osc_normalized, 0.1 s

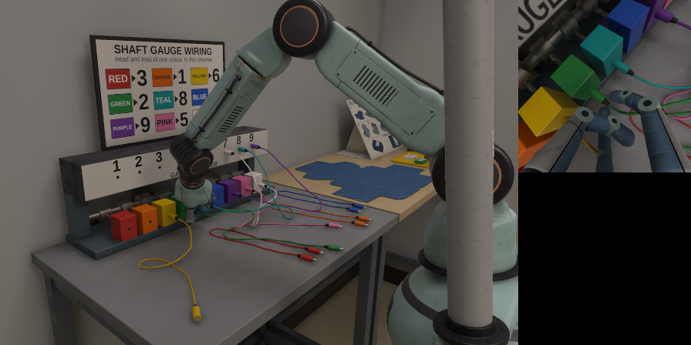R 600 78 905, 48 -42 -77, -88 -22 -43, 26, tips 0 28 102, 15 8 147, -16 9 146. Base. Camera -174 737 1295, 62 -74 -27, -77 -64 1

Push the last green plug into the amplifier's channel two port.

[-0.022, 0.002, 0.022, 0.000, 0.000, 0.000, 0.64, 0.000, 0.000, 0.000, 0.000, 0.000, 0.000, 0.000, 0.000, 0.000, 0.000, 0.000, 0.000]
